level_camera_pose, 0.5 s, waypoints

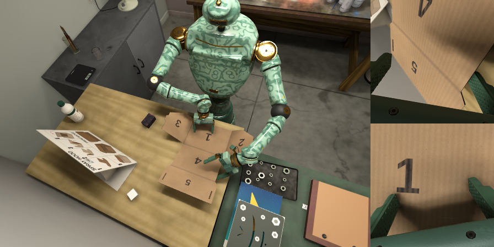R -23 1096 515, -5 91 -41, -99 0 13, 98. L 15 1018 253, -85 49 -18, 51 69 -52, 110. Base. Camera 1114, -11 88 46, 99 12 0
R494774379495591459401500513098 L504754313415549482551569448110 B500500500

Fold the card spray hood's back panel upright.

R494778379494592461401499511099 L507744322411544511523565427110
